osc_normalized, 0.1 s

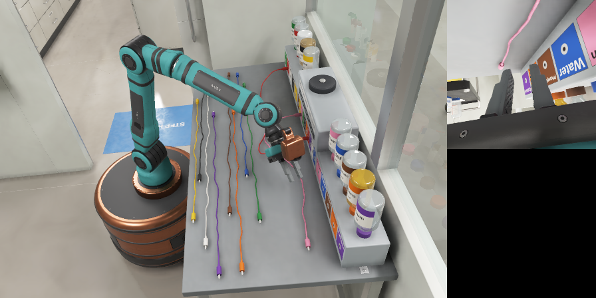R 762 -427 97, 39 -61 -68, 84 54 1, 22. Camera 733 -1285 1031, -16 72 -68, 99 12 -11

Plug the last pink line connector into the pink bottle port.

[0.026, -0.158, -0.027, -0.001, 0.004, -0.119, 0.60]
